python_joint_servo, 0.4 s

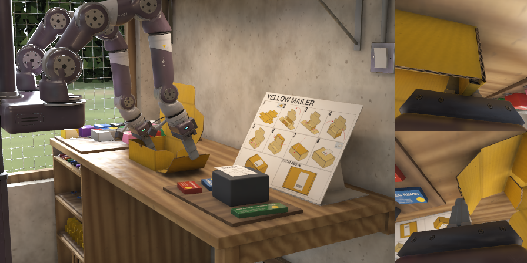R joints 8 35 28 111 -3 -18 -1, 458 -244 927, 41 -4 -91, 7 100 -1, 0. L joints -13 35 49 90 18 -22 -4, 471 117 871, 47 1 -88, -1 100 1, 14. Torso joints 800. Base. Camera -375 -1799 1316, 47 86 -17, 88 -48 0
right.servo_j([0.146, 0.604, 0.491, 1.942, -0.058, -0.322, -0.016])
right.gripper.move(0.000)
left.servo_j([-0.232, 0.615, 0.861, 1.564, 0.307, -0.391, -0.074])
left.gripper.move(0.014)
torso.move(0.800)
base.move(0.000, 0.000, 0.000)

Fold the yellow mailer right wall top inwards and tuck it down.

right.servo_j([0.074, 0.488, 0.481, 2.024, -0.043, -0.328, 0.022])
left.servo_j([-0.233, 0.642, 0.887, 1.539, 0.280, -0.444, -0.049])
left.gripper.move(0.012)
torso.move(0.799)
